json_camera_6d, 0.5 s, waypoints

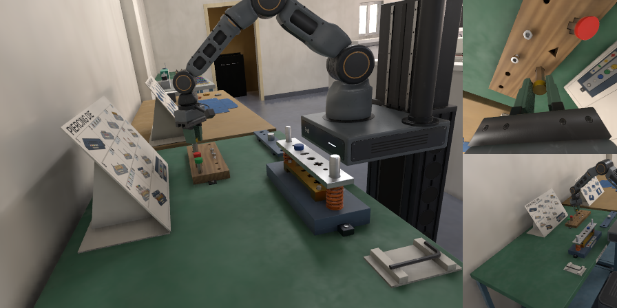R -126 -53 1000, 10 93 35, -56 35 -76, 23. Base. Camera 371, -11 -93 -34
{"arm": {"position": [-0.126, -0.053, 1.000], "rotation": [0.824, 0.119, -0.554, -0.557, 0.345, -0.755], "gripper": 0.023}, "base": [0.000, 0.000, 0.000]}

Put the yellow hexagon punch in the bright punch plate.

{"arm": {"position": [-0.073, -0.098, 0.917], "rotation": [0.870, 0.084, -0.487, -0.483, 0.351, -0.802], "gripper": 0.000}, "base": [0.000, 0.000, 0.000]}
